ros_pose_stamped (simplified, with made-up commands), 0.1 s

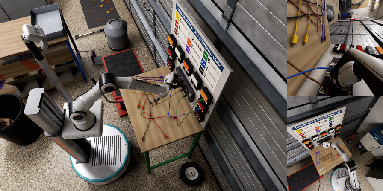R 813 275 146, 77 19 -61, -24 97 -1, 0, tips 22 51 176, 23 79 178, 9 64 88, -14 61 79, -31 60 72. Base. Camera 557 -707 1564, -2 53 -85, 100 -5 -5
pose: {position: {x: 0.8132, y: 0.2747, z: 0.1460}, orientation: {x: -0.111, y: 0.891, z: 0.051, w: 0.438}}
gripper: {position: 0.0000}
thumb: {thumb_x: 0.0223, thumb_y: 0.0512, thumb_z: 0.1761}
index: {index_x: 0.0229, index_y: 0.0792, index_z: 0.1776}
middle: {middle_x: 0.0091, middle_y: 0.0642, middle_z: 0.0884}
ring: {ring_x: -0.0141, ring_y: 0.0611, ring_z: 0.0792}
little: {little_x: -0.0312, little_y: 0.0595, little_z: 0.0723}
base: {forward: 0.0000, left: 0.0000, turn_left: 0.000}

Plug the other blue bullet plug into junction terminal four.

pose: {position: {x: 0.8216, y: 0.2762, z: 0.1453}, orientation: {x: -0.110, y: 0.890, z: 0.050, w: 0.439}}
thumb: {thumb_x: 0.0237, thumb_y: 0.0706, thumb_z: 0.1693}
index: {index_x: 0.0261, index_y: 0.0601, index_z: 0.1701}
middle: {middle_x: 0.0090, middle_y: 0.0642, middle_z: 0.0882}
ring: {ring_x: -0.0143, ring_y: 0.0614, ring_z: 0.0788}
little: {little_x: -0.0304, little_y: 0.0588, little_z: 0.0723}
base: {forward: 0.0002, left: 0.0000, turn_left: 0.000}
